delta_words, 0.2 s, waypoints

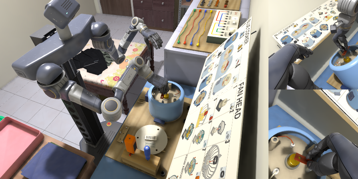R 87 802 756, 15 99 -7, 90 -17 -40, 0, tips 15 38 124, 24 51 126, 7 53 125, -10 43 55, -22 42 51. L 53 690 1038, 30 79 -54, -38 62 69, 96, tips 15 12 123, 21 -106 124, 4 -106 125, -13 -107 122, -28 -104 102. Base. Camera 1003, -7 71 70, 99 10 0

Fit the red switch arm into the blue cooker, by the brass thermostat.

R right 8 down 5 near 6 cw 1t502514495i498494497m499494497r500500500l500500500 L right 0 B500500500
